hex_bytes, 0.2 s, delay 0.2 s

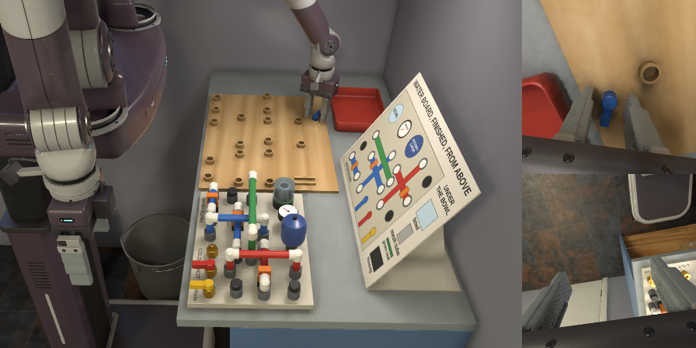R -231 581 523, 0 100 0, -1 0 100, 94. L 187 800 1258, 0 100 0, -89 0 46, 37. Base. Camera 828, 2 63 77, 100 -4 0

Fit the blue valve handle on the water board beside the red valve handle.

8008008008008008000008007FF80D8008008009A3800800800
